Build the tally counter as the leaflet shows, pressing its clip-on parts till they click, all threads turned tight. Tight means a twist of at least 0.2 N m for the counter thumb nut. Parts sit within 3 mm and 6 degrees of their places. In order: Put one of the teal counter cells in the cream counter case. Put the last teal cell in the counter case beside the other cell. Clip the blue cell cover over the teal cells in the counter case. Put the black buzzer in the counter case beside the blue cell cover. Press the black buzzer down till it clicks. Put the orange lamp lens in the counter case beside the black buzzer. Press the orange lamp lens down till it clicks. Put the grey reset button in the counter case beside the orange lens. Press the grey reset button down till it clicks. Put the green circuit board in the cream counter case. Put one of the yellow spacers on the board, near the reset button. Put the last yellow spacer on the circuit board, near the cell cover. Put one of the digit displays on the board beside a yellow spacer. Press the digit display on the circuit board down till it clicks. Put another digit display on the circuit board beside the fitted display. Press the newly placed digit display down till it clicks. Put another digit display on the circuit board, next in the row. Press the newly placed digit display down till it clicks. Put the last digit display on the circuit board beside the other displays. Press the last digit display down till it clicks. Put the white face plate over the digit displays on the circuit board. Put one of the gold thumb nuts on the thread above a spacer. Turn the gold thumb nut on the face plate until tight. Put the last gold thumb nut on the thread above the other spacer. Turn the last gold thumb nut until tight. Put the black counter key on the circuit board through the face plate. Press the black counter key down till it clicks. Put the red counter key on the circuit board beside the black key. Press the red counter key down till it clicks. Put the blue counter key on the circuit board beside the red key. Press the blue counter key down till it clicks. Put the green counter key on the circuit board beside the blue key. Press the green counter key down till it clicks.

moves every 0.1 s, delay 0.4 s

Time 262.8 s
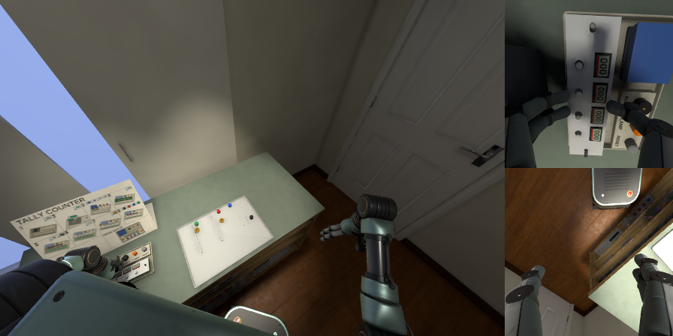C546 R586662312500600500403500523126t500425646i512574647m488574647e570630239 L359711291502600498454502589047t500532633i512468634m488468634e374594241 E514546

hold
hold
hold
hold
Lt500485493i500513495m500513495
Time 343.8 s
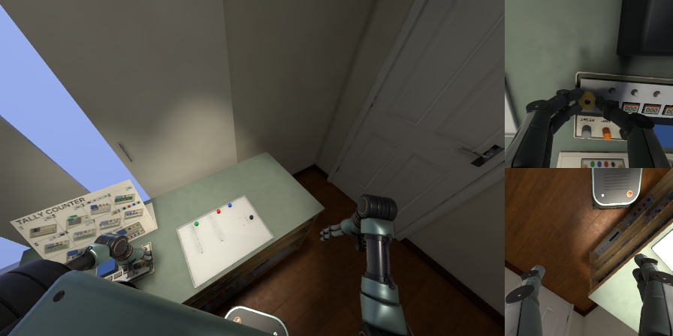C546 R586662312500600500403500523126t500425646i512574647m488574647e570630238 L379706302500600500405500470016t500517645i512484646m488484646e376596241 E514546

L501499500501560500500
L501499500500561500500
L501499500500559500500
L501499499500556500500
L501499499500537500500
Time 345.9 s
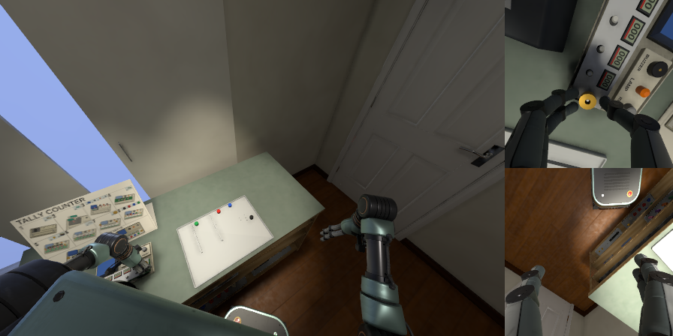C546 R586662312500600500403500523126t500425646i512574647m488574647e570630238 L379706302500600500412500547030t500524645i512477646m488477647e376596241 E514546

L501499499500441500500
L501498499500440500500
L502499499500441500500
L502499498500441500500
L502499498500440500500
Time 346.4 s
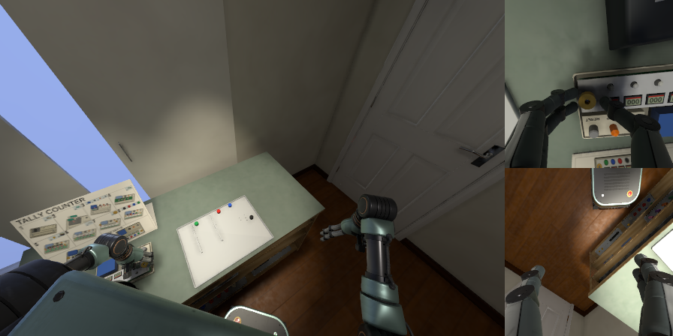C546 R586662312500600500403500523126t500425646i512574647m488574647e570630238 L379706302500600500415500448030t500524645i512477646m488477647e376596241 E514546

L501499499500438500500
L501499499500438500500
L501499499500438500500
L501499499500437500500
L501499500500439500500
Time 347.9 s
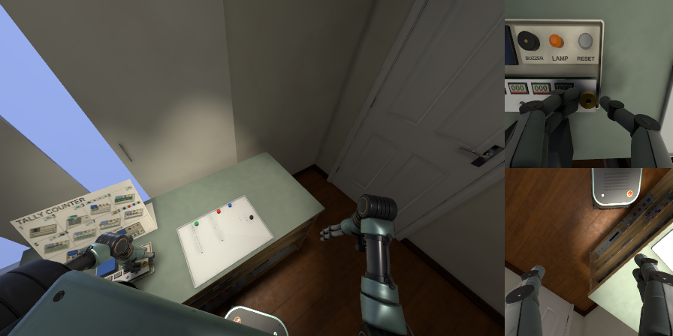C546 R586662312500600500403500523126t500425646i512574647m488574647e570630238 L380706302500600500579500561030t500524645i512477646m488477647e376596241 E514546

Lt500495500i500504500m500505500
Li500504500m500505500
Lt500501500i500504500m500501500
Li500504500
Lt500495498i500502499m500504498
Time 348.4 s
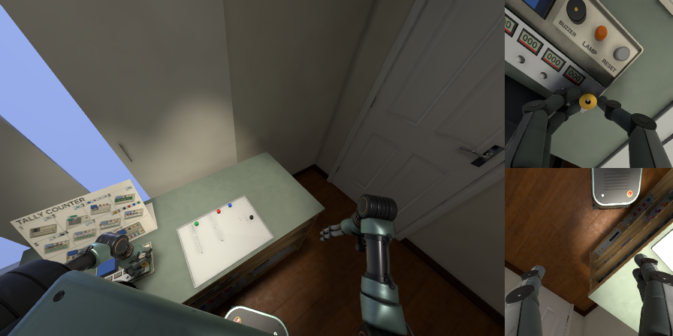C546 R586662312500600500403500523126t500425646i512574647m488574647e570630238 L380707302500600500543500590020t500519645i512481646m488482647e377597241 E514546

L500499499t500489496i500504498m500508497
L501499499501515500500t500488496i500505498
L501499499500537500500
L501499498500554500500t500490497m500508498
L500499498500559500500i500506498
L500499498501561500500
L500499498500559500500t500489496i500507498m500509497
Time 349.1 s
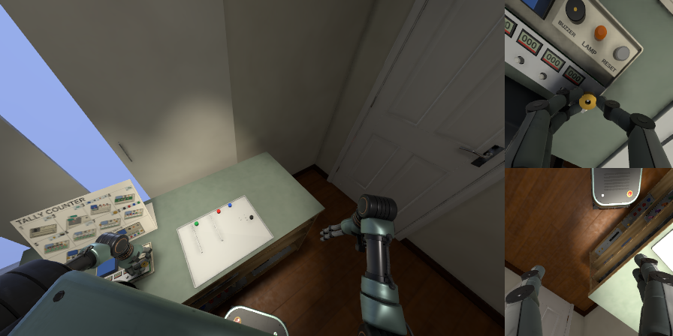C546 R586662312500600500403500523126t500425646i512574647m488574647e570630238 L380707302500600500555500583017t500518645i512484646m488483646e377597241 E514546

L500499499500559500500t500487495i500508497m500510496
L500499499500560500500
L500499499500561500500t500486495
L500499499500560500500
L500499499501561500500
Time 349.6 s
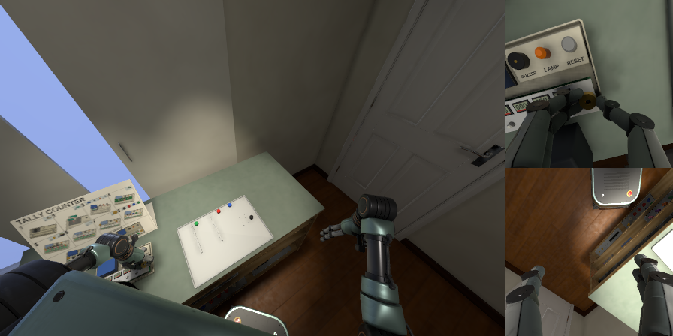C546 R586662312500600500403500523126t500425646i512574647m488574647e570630238 L380707302500600500600500506017t500518645i512484646m488484647e376597241 E514546

L500499499501560500500
L500499499500560500500
L500499500500560500500
L500499500500560500500
L500499500500560500500
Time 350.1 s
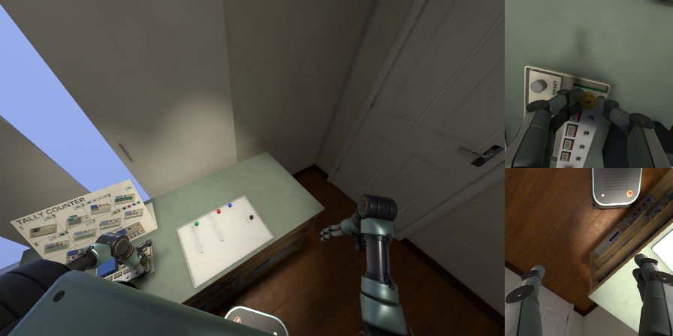C546 R586662312500600500403500523126t500425646i512574647m488574647e570630238 L380707302500600500554500416016t500518645i512485646m488484646e376597241 E514546

L500499500500559500500
L501499500500559500500
L501499500500560500500
L501499500500561500500
L501499500500561500500
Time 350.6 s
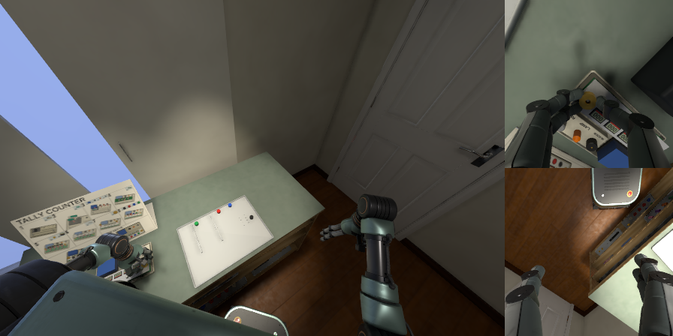C546 R586662312500600500403500523126t500425646i512574647m488574647e570630239 L379707302500600500444500417016t500518645i512484646m488484646e377597241 E514546

L501499499500559500500
L501499499500560500500
L501499499500559500500
L501499499500560500500
L501499499500560500500
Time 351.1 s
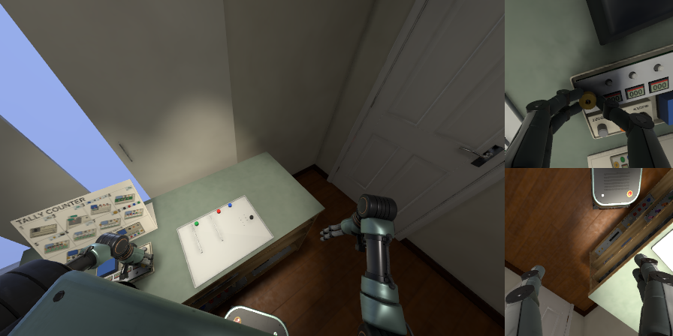C546 R586662312500600500403500523126t500425646i512574647m488574647e570630239 L379707302500600500400500509016t500518645i512484646m488484646e377597241 E514546

L501499499500560500500
L501499499500552500500
L501499499500530500500
hold
hold
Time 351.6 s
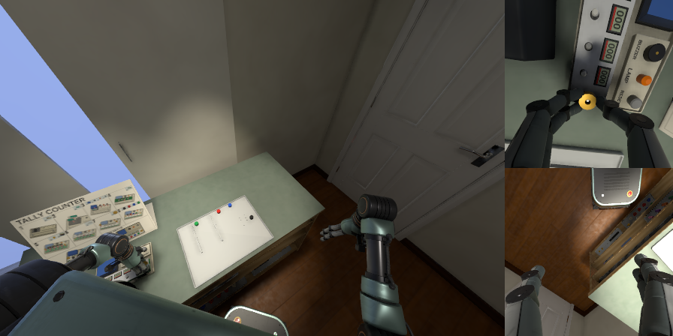C546 R586662312500600500403500523126t500425646i512574647m488574647e570630238 L379707302500600500458500591016t500518645i512484646m488484646e377597241 E514546

L501499499500499500500t500489496i500507498m500509498
L501498499500498500500t500495498i500503499m500504499
L501498499500497500500t500501500i500499500m500499500
L501498499500492500500t500502500i500498500m500498500
L500498499500472500500t500503500i500497500m500497500
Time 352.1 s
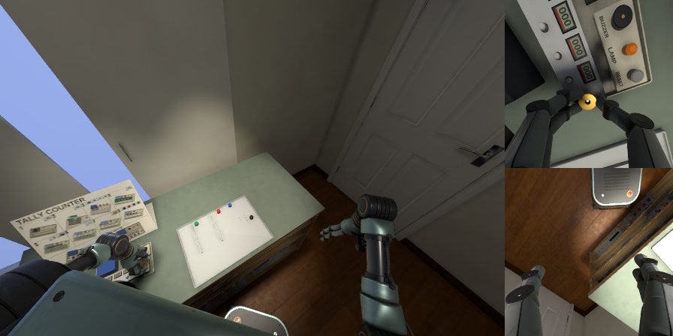C546 R586662312500600500403500523126t500425646i512574647m488574647e570630238 L380707302500600500494500600016t500517645i512484646m488484646e377597241 E514546

L500498499500452500500t500504500i500496500m500496500
L500498498500441500500t500504500i500495500m500496500
L500498498500438500500
L500499498500438500500
L500499499500439501500t500501500
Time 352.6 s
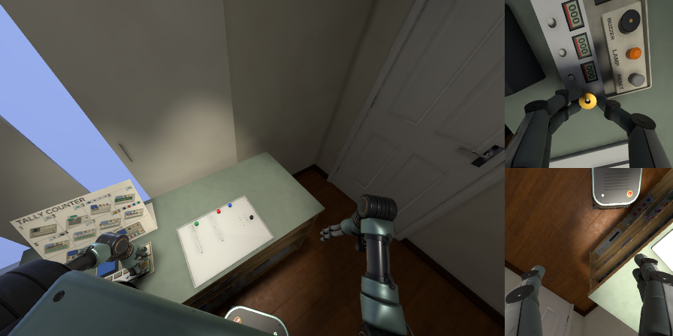C546 R586662312500600500403500523126t500425646i512574647m488574647e570630238 L380707302500600500468500595022t500520645i512481646m488481647e376597242 E514546

L500499498500440501500
L501499499501441500500
L501499498501441500500
L501499498500441500500
L501498498500441500500
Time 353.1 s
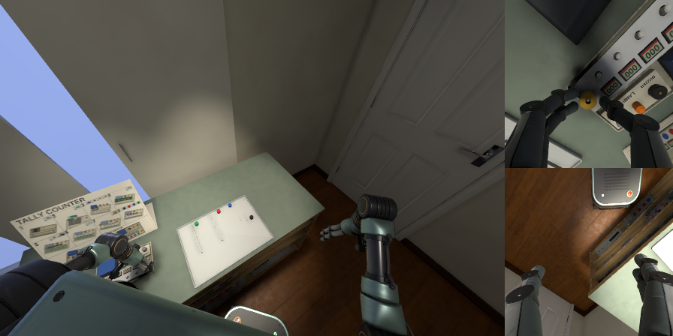C546 R586662312500600500403500523126t500425646i512574647m488574647e570630238 L379706302500600500401500516030t500524646i512477646m488477647e376596241 E514546

L501499499500440500500
L501499499500439500500
L501499499500437500500
L502498499500438500500
L502499499500438500500
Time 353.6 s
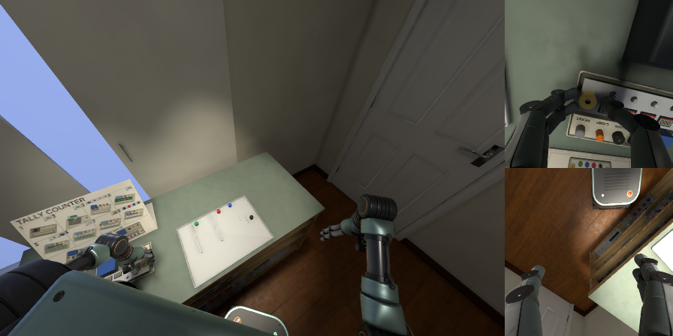C546 R586662312500600500403500523126t500425646i512574647m488574647e570630238 L380706302500600500437500423030t500524646i512477646m488477647e376596241 E514546

L501499499500439500500
L501499499500439500500
L501499500500439500500
L501499500500439500500
L501499500500438500500
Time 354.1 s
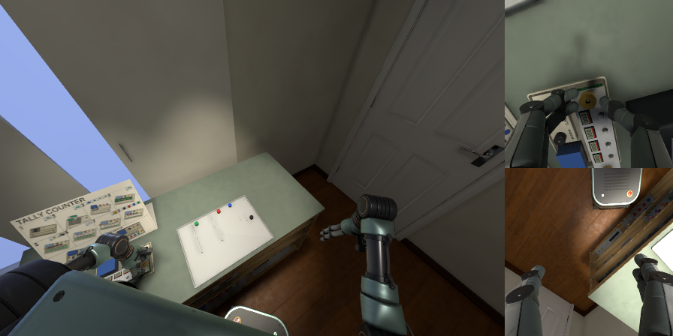C546 R586662312500600500403500523126t500425646i512574647m488574647e570630238 L380706302500600500530500405030t500524646i512477646m488477647e376596241 E514546

L501498500500438501500
L500498500500439501500
L500499500501439500500
L500499499501438500500
L500499499500440500500t500497500i500502500m500504499
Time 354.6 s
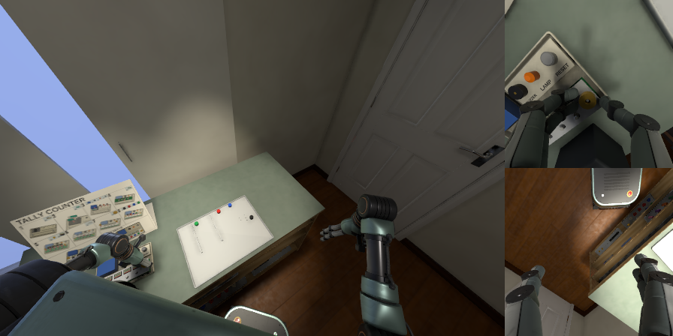C546 R586662312500600500403500523126t500425646i512574647m488574647e570630238 L380707302501600500600499494030t500524646i512477646m488477647e377597241 E514546

L500499500500456500500t500495500i500504500m500506499
L500500500500476500500t500495500i500504500m500506500
L501500499500491500500t500495500i500504500m500505500
Lt500495500i500504500m500499500
Lt500495500i500504500
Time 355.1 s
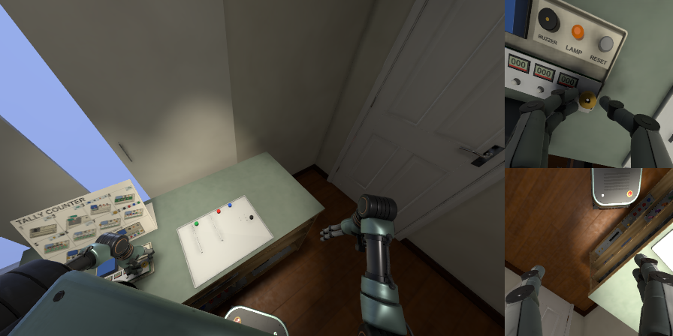C546 R586662312500600500403500523126t500425646i512574647m488574647e570630238 L380706302500600500562500579029t500524646i512477646m488478647e376597241 E514546

Lt500500499i500504500
Lt500496498i500502499m500504499
Lt500492497i500505498m500508498
L500499499500502500500t500493498i500504498m500506498
L501499498500519500500t500493498i500505499m500505499
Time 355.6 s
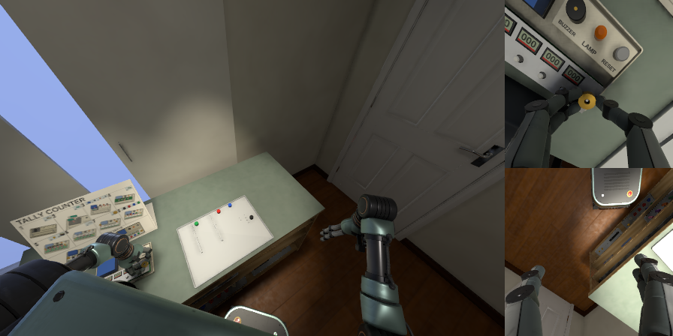C546 R586662312500600500403500523126t500425646i512574647m488574647e570630238 L380707303500600500543500590018t500517645i512483647m488481647e377597241 E514546

L502499498500542500500t500492497i500506498m500506498
L503499498500556500500t500491497
L503499498500559500500m500507498
L502499498501559500500t500491497i500507498
L502499497501560500500t500490496i500508497m500508497
L501499497500560500500t500489496i500510497m500510497
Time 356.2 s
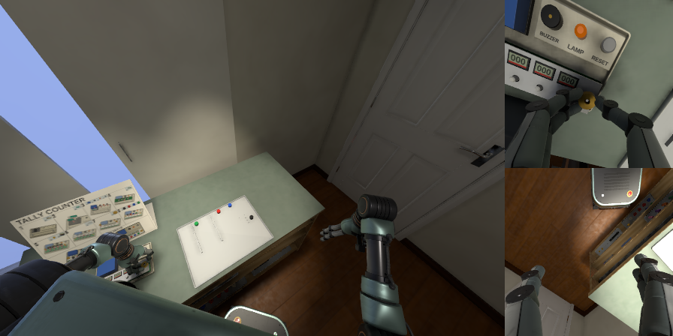C546 R586662312500600500403500523126t500425646i512574647m488574647e570630238 L380707302500600500580500560016t500516645i512483646m488483646e377597241 E514546

L501499497500561500500t500488495
L501499498500559500500
L501499498500559500500i500510496
L500499498500560500500
L500499498500560500500
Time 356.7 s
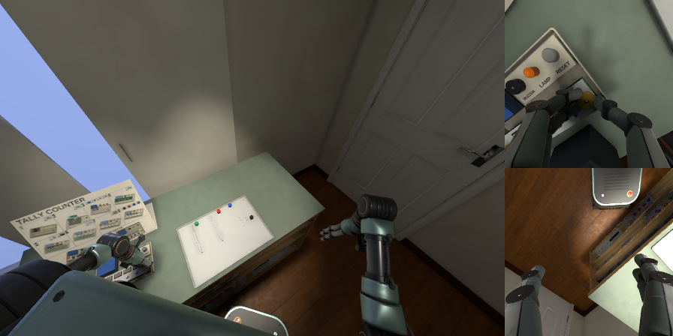C546 R586662312500600500403500523126t500425646i512574647m488574647e570630238 L381707302500600500591500460015t500515645i512483646m488483646e377597241 E514546

L500499499500561500500
L500499499500560500500
L500499499500561500500
L501499499500559500500
L501499499500559500500
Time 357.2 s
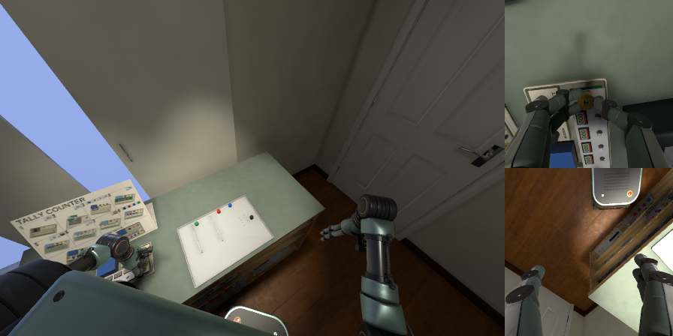C546 R586662312500600500403500523126t500425646i512574647m488574647e570630238 L380707301500600500511500401015t500515645i512484646m488483646e377597241 E514546

L501499500500559500500
L501499500500560500500
L501499500500561500500
L501499500500560500500
L502499500500560500500
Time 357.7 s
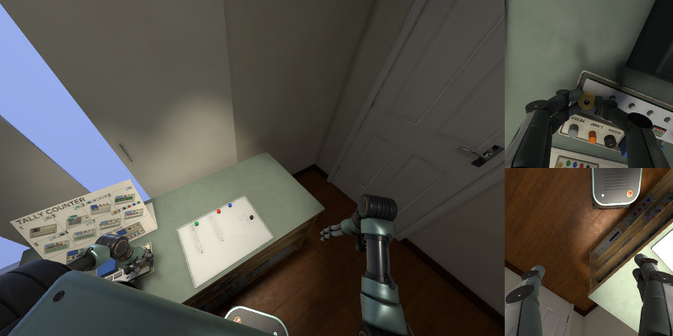C546 R586662312500600500403500523126t500425646i512574647m488574647e571630238 L379707301500600500419500441015t500515645i512484646m488483646e377597241 E514546

L502499499500559500500
L502499499500560500500
L502499500500559500500i500508498
L502499499500560500500
L502499499500559500500
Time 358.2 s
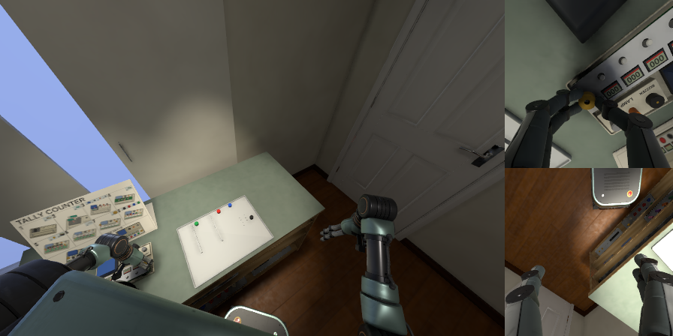C546 R586662312500600500403500523126t500425646i512574647m488574647e571630238 L379707302500600500410500543015t500516645i512484646m488484646e377597241 E514546

L502499499500547500500
L502499499500525500500
hold
hold
hold
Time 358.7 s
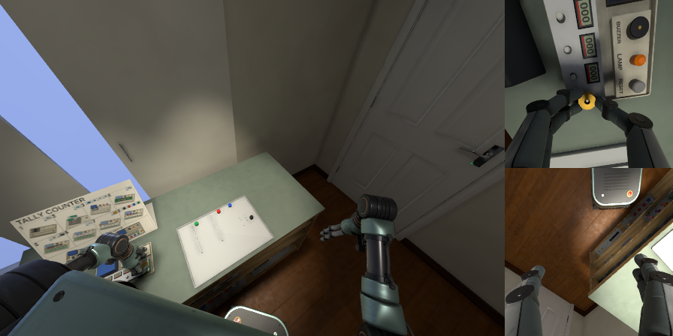C546 R586662312500600500403500523126t500425646i512574647m488574647e570630238 L380707303500600500487500599015t500516645i512484646m488484646e377597241 E514546

Lt500494498i500504499m500505499
L501498498500498500500t500501500i500501500m500501500
L501498498500496500500t500502500i500499500m500499500
L501498499500491500500t500502500i500497500m500497500
L501498499500472501500t500503500i500495500m500496500
L500498499500452501500t500505500i500494500m500495500
L500498498501441500500i500494500m500496500
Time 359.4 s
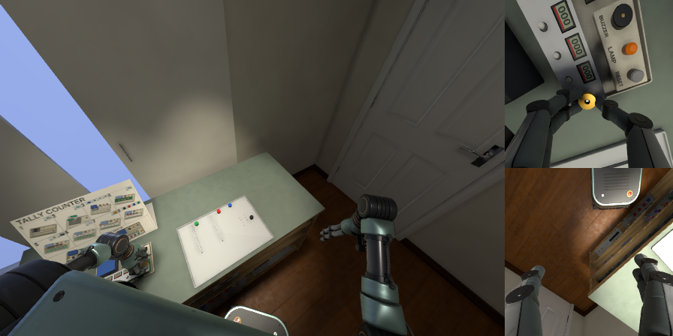C546 R586662312500600500403500523126t500425646i512574647m488574647e570630238 L380707302500600500494500600016t500517645i512484647m488483647e377597241 E514546

L499499498501438500500i500497500
L500499498500439500500i500499500
L500499499500439500500t500501500
L500499499500439500500
L500499498500440500500
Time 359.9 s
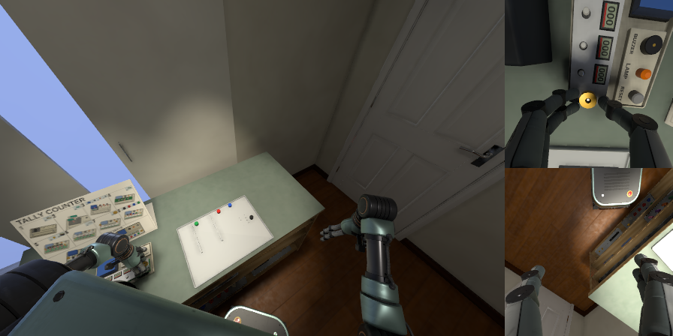C546 R586662312500600500403500523126t500425646i512574647m488574647e570630238 L380707302500600500431500572029t500523646i512477647m488478647e376597241 E514546

L501499498500441500500
L501498498500442500500
L502498498500441500500
L501499498500439500500
L501499499500438500500
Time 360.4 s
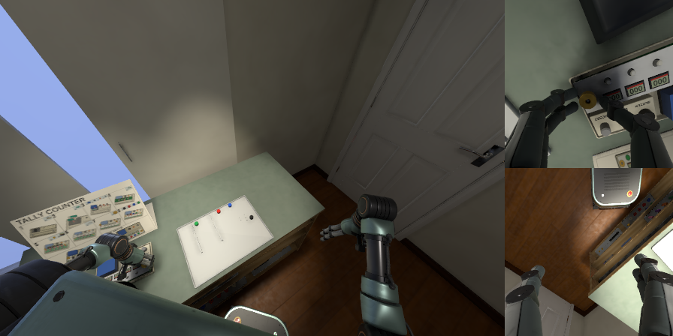C546 R586662312500600500403500523126t500425646i512574647m488574647e570630238 L379707302500600500404500474030t500524646i512476647m488477647e376597241 E514546

L501499499500437500500
L502499499500438500500
L502499499500438500500
L502499500500439500500
L501499500500438501500
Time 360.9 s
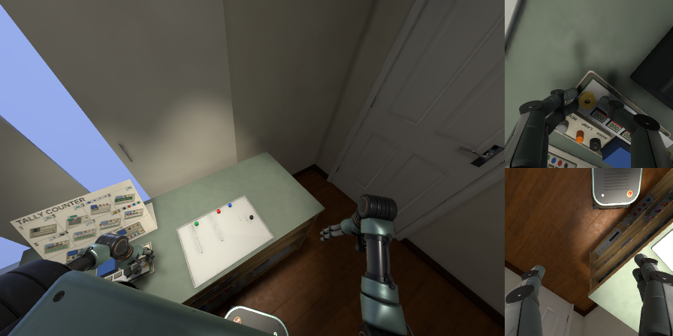C546 R586662312500600500403500523126t500425646i512574647m488574647e570630238 L380707302500600500476500403030t500524646i512476647m488477647e376597241 E514546

L501499500500439501500
L501498500500439500500
L501498500501438500500
L500499499500438500500
L500499499500439500500
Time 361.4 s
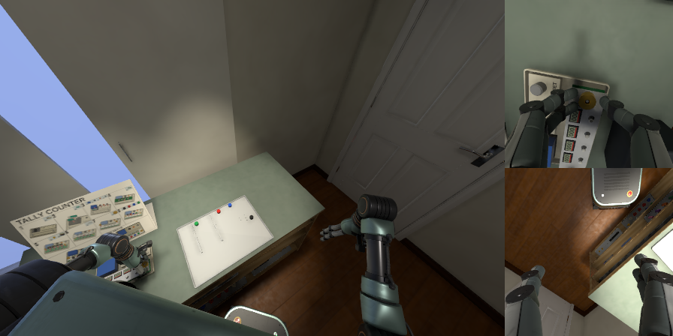C546 R586662312500600500403500523126t500425646i512574647m488574647e570630238 L380707302500600499575500434030t500524646i512476647m488477647e377597241 E514546

L500499500500438500500
L500499500500438500500
L500499499500439500500t500497500i500503500m500503500
L500499499500456501500t500495500i500505500m500505500
L500500499500476501500t500495500i500505500m500505500
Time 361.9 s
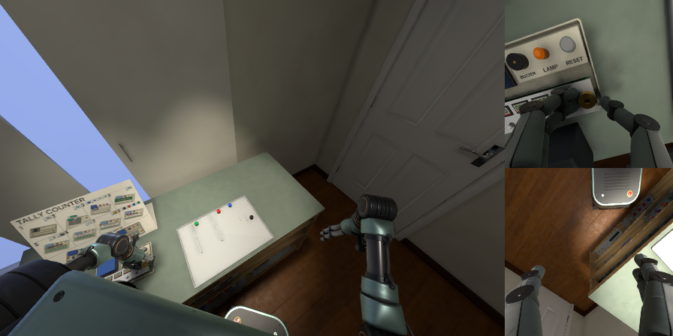C546 R586662312500600500403500523126t500425646i512574647m488574647e570630238 L380707302500600500593500536030t500524646i512476647m488477647e377597241 E514546

L501501499500491500500t500495500i500505500m500505500
Lt500495500i500505500m500505500
Lt500499500i500505500m500505500
Lt500498499i500502499m500502499
Lt500493497i500505498m500505498
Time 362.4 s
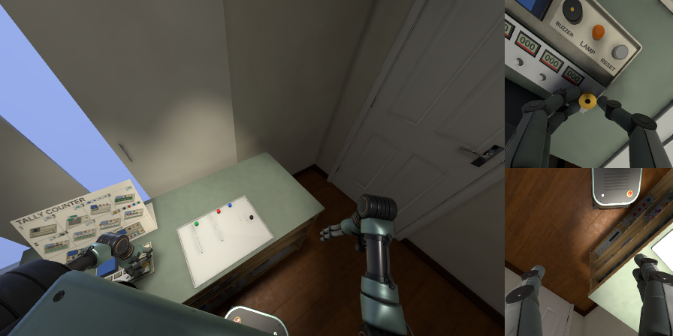C546 R586662312500600500403500523126t500425646i512574647m488574647e570630238 L380707302500600500544500590021t500520646i512481647m488482647e377598241 E514546

Lt500487495i500508497m500508497
Lt500486494i500510496m500509496
hold
L501499499501508500500t500480491i500515494m500515494
L501500499501528500500t500470483i500524489m500523489
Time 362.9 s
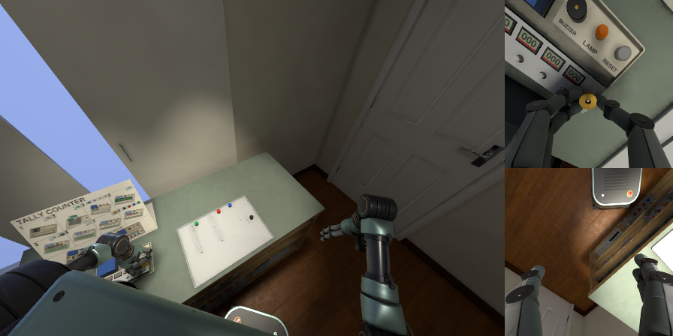C546 R586662312500600500403500523126t500425646i512574647m488574647e570630238 L380707302500600500543500590017t500518645i512483647m488484647e377598241 E514546

L501501498500546500500t500465478i500528486m500528486
L501500498500554500500i500528486
L501500498500556500500t500466479
L500500498500556500500
L500500498500555500500
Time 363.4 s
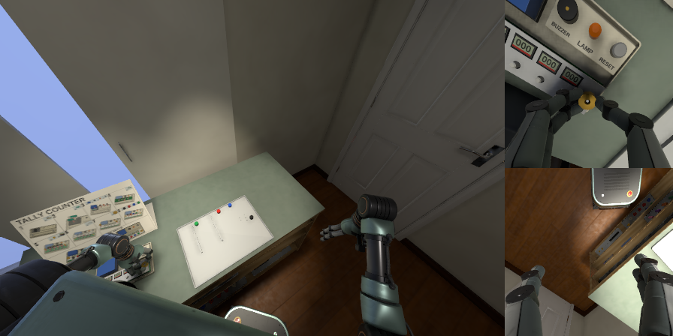C546 R586662312500600500403500523126t500425646i512574647m488574647e570630238 L380707302500600500557500582014t500516645i512484646m488486646e377598241 E514546

L500500498500556500500
L500500499500548500500
L500500499500527499500
hold
hold
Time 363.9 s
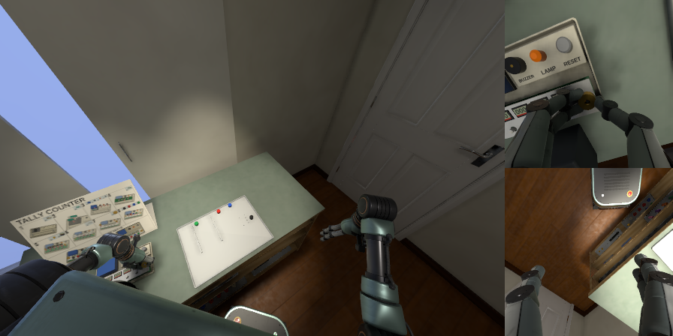C546 R586662312500600500403500523126t500425646i512574647m488574647e570630239 L380708302500600500599500489013t500515644i512484645m488486646e377598241 E514546

hold
L500500499501524500500
L500500498501548500500
L500500498500560500500
L500500499500561500500
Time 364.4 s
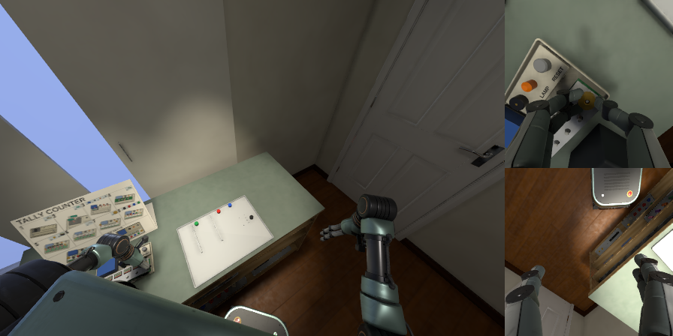C546 R586662312500600500403500523126t500425646i512574647m488574647e570630239 L380708302500600500590500457013t500515644i512485645m488486646e377598241 E514546

L500500499500561500500
L500500499500558500500
L500500499500538500500
L501500499500515500500
hold
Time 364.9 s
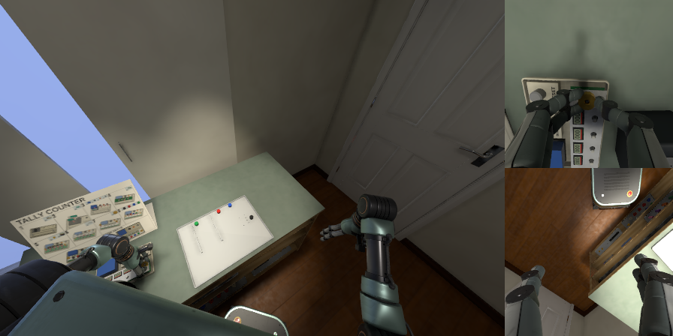C546 R586662312500600500403500523126t500425646i512574647m488574647e570630239 L380708301500600500526500404013t500515644i512485645m488486646e377598241 E514546

hold
L501500499500519499500
L500500499500538500500
L500500499500548500500
L500500499500549500500
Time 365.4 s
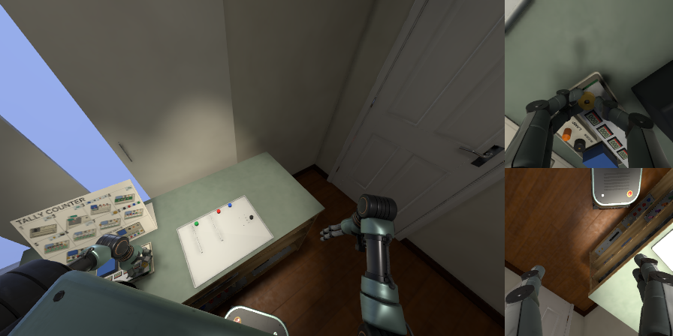C546 R586662312500600500403500523126t500425646i512574647m488574647e570630239 L379708302499600500482500402013t500515644i512485645m488486646e377598241 E514546

L501500499500550500500
L501500499500547500500
L501500499500531500500
hold
hold
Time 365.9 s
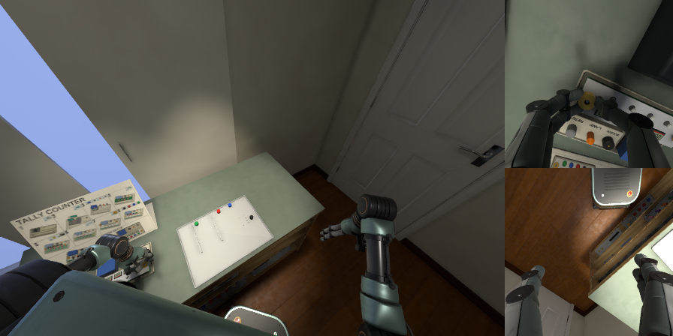C546 R586662312500600500403500523126t500425646i512574647m488574647e570630238 L379708302500600500424500435013t500515644i512485645m488486646e377597241 E514546

hold
L501500499500522500500
L501500499500539500500
L501500499500533500500
hold
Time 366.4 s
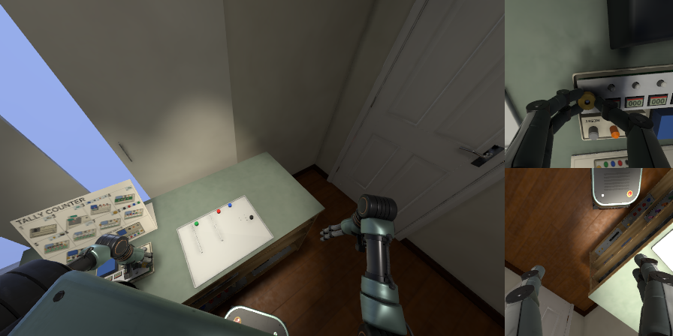C546 R586662312500600500403500523126t500425646i512574647m488574647e570630238 L379708302500600500406500466012t500515644i512485645m488486646e377597241 E514546

hold
hold
L501500499500522500500
L501500499500540500500
L501500499500533500500
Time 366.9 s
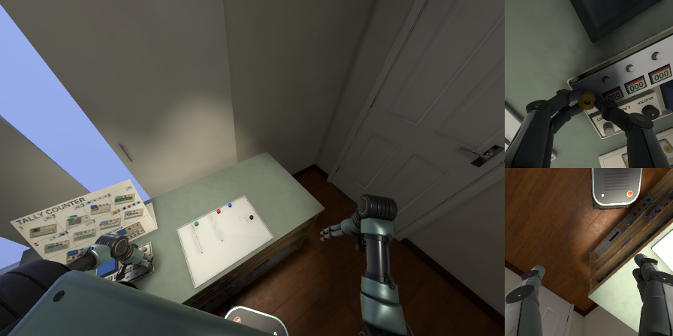C546 R586662312500600500403500523126t500425646i512574647m488574647e570630238 L379708302500600500400500504012t500515644i512485645m488486646e377598241 E514546

L501500499500513501500
hold
L501500498500501500500
hold
hold
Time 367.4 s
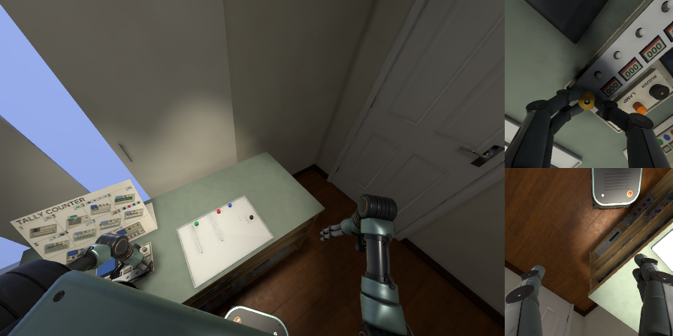C546 R586662312500600500403500523126t500425646i512574647m488574647e570630238 L379708302500600500408500539012t500515644i512485645m488486646e377598241 E514546

L501500499500515500500
L501500499500527500500
L501500499500522500500
L501500499500509500500
hold
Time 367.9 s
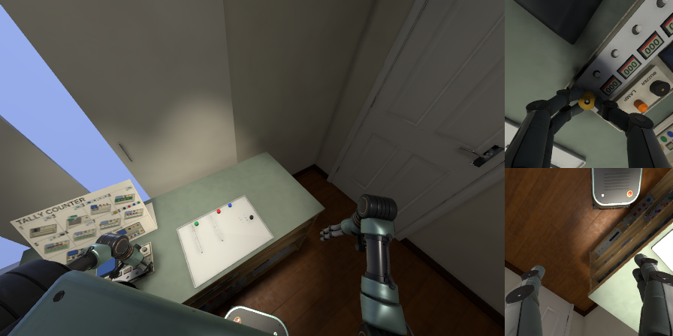C546 R586662312500600500403500523126t500425646i512574647m488574647e570630238 L379708302500600500409500542012t500515644i512485645m488486645e377598241 E514546

hold
L500500498500509500500
L501500498500516500500
L501500498500520500500
L501500498500519500500
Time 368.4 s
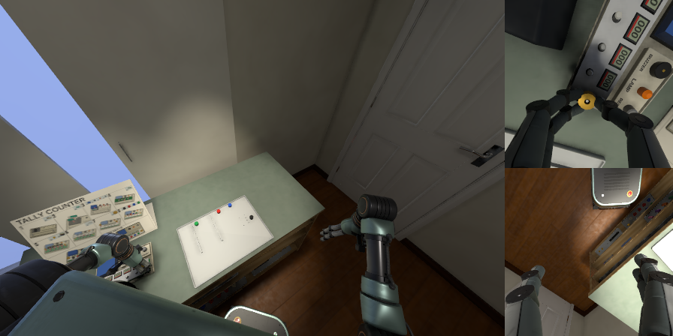C546 R586662312500600500403500523126t500425646i512574647m488574647e570630239 L379708303500600500422500563012t500515644i512484645m488487645e377598241 E514546

L500500498500513500500
hold
hold
L500498498500497500500t500474487i500522491m500520491
L500497498500494500500t500491497i500508498m500507498
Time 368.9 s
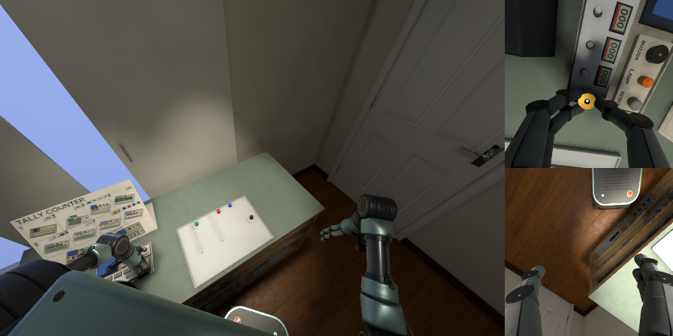C546 R586662312500600500403500523126t500425646i512574647m488574647e570630238 L379708303500600500441500581012t500515644i512484645m488487645e377598241 E514546

L500496498500495500500t500501500i500499500m500499500
Lt500502500i500498500m500498500
Lt500503499i500497499m500497499
Lt500503499i500496499m500497499
Lt500505500i500495500m500494500
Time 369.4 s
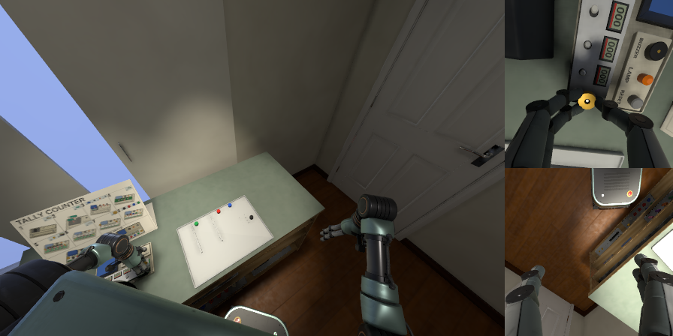C546 R586662311500600500403500523126t500425646i512574647m488574647e570630238 L380707302500600500438500579014t500516645i512484646m488486646e377597241 E514546

Lt500504501i500497501m500493501
L501497500t500503501i500498501m500495501
L501494500
L501489499
L500485499
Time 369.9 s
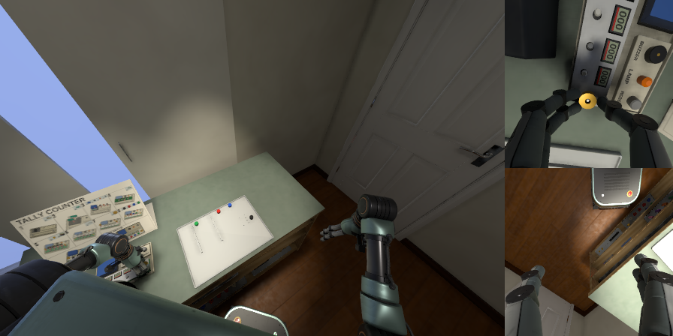C546 R586662312500600500403500523126t500425646i512574647m488574647e570630238 L379707302500600500438500578025t500522644i512478646m488480646e377597241 E514546

L500486499t500501500
L501491499
hold
L501498499
L500498499
